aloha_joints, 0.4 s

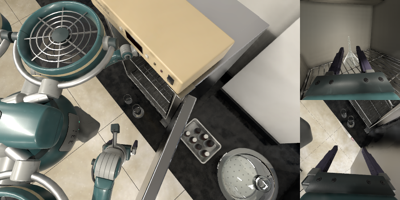R joints 82 23 -64 106 -86 98 -8, 298 -11 471, -3 29 -96, 100 1 -3, 80. L joints -1 29 26 94 -145 14 -7, 458 489 456, 95 32 2, 32 -95 -1, 40. Torso joints 897. Camera 417 -25 1112, -5 29 -95, 99 10 -2
[-0.010, 0.512, 0.449, 1.647, -2.539, 0.253, -0.122, 0.50, 1.438, 0.404, -1.110, 1.848, -1.502, 1.713, -0.143, 1.00, 0.897]

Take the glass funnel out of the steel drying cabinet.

[0.051, 0.547, 0.407, 1.561, -2.525, 0.225, -0.127, 0.37, 1.438, 0.403, -1.109, 1.848, -1.502, 1.713, -0.143, 1.00, 0.897]
